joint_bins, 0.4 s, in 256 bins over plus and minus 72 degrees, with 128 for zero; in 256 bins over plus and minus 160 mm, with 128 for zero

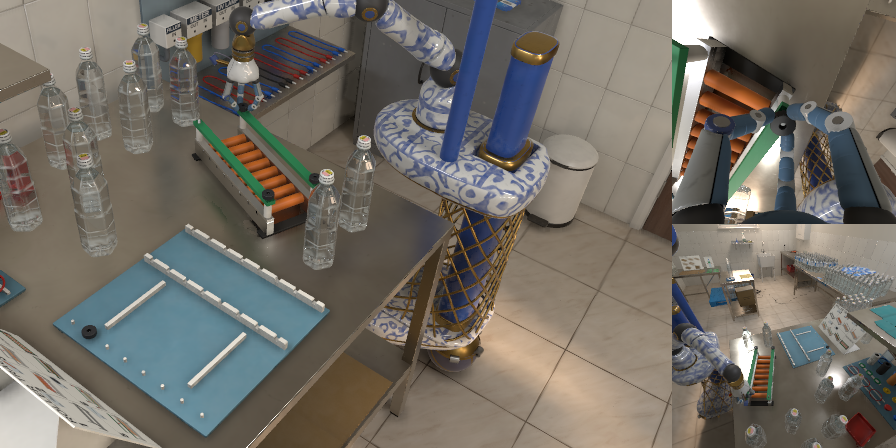R joints -55 47 -21 66 16 70 142, 478 404 133, 0 0 -100, -30 -95 0, 25, tips 0 -21 145, 19 2 145, -16 14 146. Torso joints 577. Base. Camera -660 1675 1200, 40 -64 -66, -80 -59 9

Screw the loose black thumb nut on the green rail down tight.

128 127 128 126 128 131 128 71 128 120 129 135 135 129 121 131 128 128 128 128 128
